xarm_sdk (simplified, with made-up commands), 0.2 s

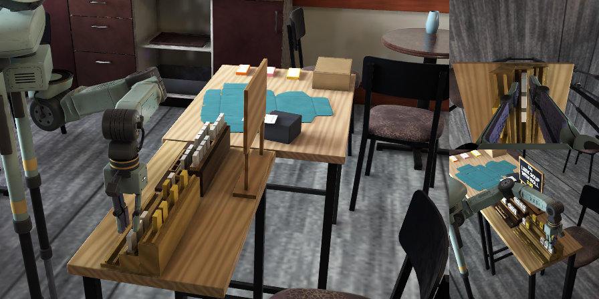R 426 -558 123, 0 0 -100, -91 40 0, 19. Base. Camera 437 -1716 852, 16 89 -43, 98 -18 0
arm.set_servo_cartesian([426.3, -558.2, 122.9, -180.0, 0.0, -113.9])
arm.set_gripper_position(132)
base.move(0.0, 0.0, 0.0)

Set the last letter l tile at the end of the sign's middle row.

arm.set_servo_cartesian([427.2, -557.5, 118.9, -179.9, -0.2, -113.9])
